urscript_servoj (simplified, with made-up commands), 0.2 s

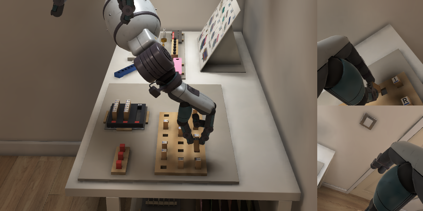R joints 99 50 -64 114 -114 94 -123, 669 -182 522, 0 0 -100, 100 0 0, 119, tips 21 -14 152, 30 130 154, 6 130 155. L joints 97 25 -116 77 49 -53 89, 850 100 89, 1 2 -100, -98 -20 -1, 2, tips 21 -41 153, 24 -71 155, 9 -54 84. Torso joints 551. Camera 984 -1036 768, -19 87 -45, 98 21 -1
right: servoj([1.7294, 0.8728, -1.1228, 1.9851, -1.9913, 1.6447, -2.1421])
right: rq_move(0)
right: set_thumb([0.021, -0.014, 0.152])
right: set_index([0.030, 0.130, 0.154])
right: set_middle([0.006, 0.130, 0.155])
left: servoj([1.6888, 0.4316, -2.0275, 1.3460, 0.8500, -0.9321, 1.5447])
left: rq_move(251)
left: set_thumb([0.021, -0.041, 0.153])
left: set_index([0.024, -0.071, 0.155])
left: set_middle([0.009, -0.054, 0.084])
set_torso([0.551])

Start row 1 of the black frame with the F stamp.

right: servoj([1.7304, 0.8696, -1.1241, 1.9848, -1.9928, 1.6468, -2.1403])
left: servoj([1.7224, 0.5139, -2.0358, 1.4582, 0.8342, -0.9530, 1.5603])
left: rq_move(255)
left: set_thumb([0.022, -0.050, 0.151])
left: set_index([0.026, -0.061, 0.152])
left: set_middle([0.009, -0.054, 0.081])
